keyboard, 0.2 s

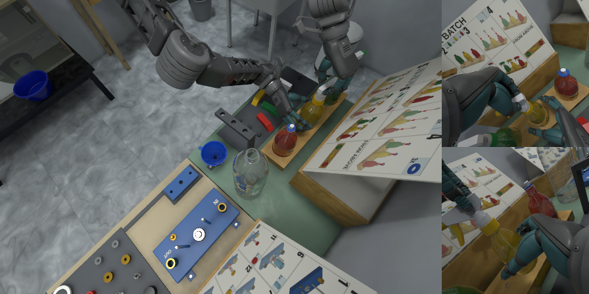R 246 629 403, 91 36 -22, -24 0 -97, 94, tips 15 -8 124, 21 101 125, 4 102 125, -13 102 121. L 256 497 401, -2 100 0, -57 -1 82, 10, tips 13 -32 124, 24 -57 124, 6 -57 125, -10 -43 56. Base. Camera 710, -8 91 41, 100 9 0

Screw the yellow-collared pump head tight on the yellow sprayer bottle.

R> x1 L> a1 x10
